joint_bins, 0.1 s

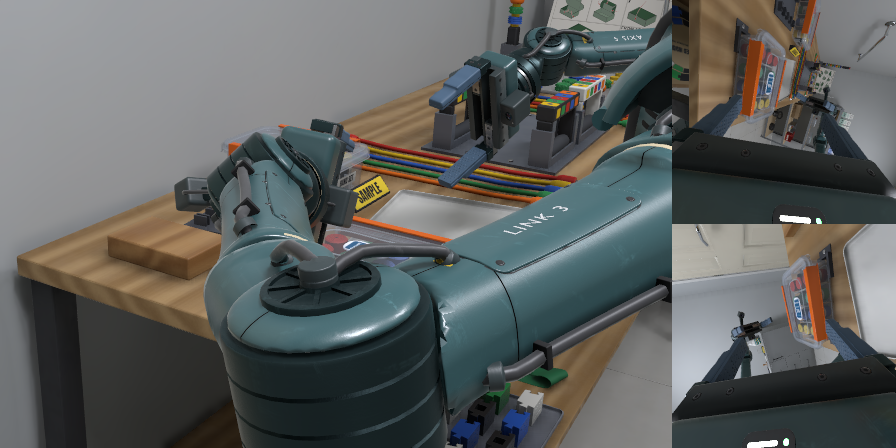R joints 53 80 -61 119 -40 40 -164, 410 -181 916, 25 89 -39, 0 -41 -91, 110. L joints 68 71 -78 125 124 -29 35, 408 104 917, 24 -89 -39, 0 -40 92, 110. Torso joints 282. Base. Camera 3 802 1213, 46 -81 -36, -86 -50 4

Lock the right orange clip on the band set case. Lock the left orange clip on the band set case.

done
